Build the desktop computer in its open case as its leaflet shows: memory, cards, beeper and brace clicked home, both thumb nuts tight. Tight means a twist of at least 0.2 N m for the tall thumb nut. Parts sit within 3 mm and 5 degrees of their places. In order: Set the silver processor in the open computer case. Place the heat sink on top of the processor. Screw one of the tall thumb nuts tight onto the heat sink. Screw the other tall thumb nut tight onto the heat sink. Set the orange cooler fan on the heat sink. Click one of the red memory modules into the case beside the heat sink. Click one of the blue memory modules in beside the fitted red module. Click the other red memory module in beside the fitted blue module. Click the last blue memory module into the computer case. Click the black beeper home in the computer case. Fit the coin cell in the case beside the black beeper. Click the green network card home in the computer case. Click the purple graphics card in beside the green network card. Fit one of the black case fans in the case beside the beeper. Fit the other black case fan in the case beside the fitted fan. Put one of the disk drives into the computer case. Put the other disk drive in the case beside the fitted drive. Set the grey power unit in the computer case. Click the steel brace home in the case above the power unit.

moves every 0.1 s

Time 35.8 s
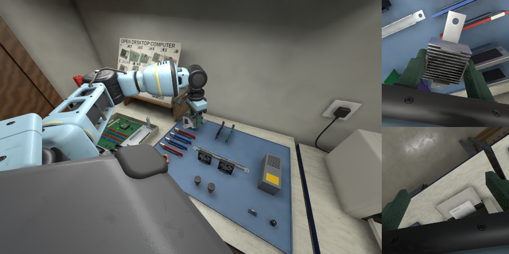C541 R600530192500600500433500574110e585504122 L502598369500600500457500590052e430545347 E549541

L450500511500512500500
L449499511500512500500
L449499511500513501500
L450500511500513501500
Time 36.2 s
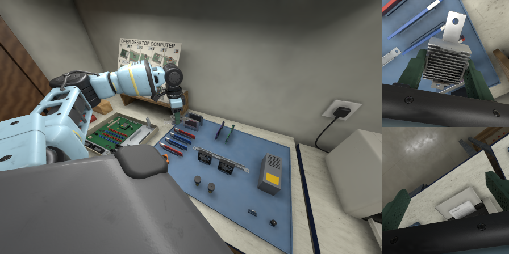C541 R600530192500600500433500574110e585504122 L479598374500600500476500597052e412546341 E549541

L450500511500512500500
L449499511500513500500
L449499511500513500500
L449500511500513501500
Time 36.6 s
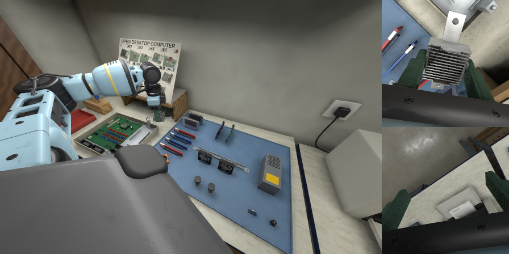C541 R600530192500600500433500574110e585504122 L456598378500600500495500600052e397545332 E549541

L449500511500513501500
L449499511500513500500
L450499511500512500500e481500482
L449500511500513500500e483502483
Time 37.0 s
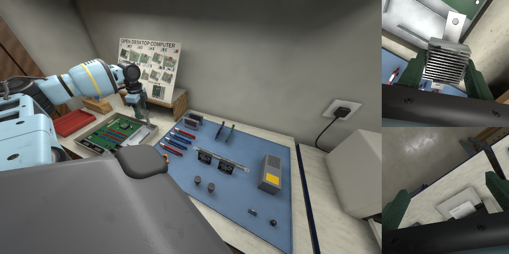C541 R600530192500600500433500574110e585504122 L434598383500600500514500599052e388544323 E549541

L449501511500513501500e487501486
L450504511500513501500e489499487
L451508511500513500500e491500489
L454515510500512500500e493501491
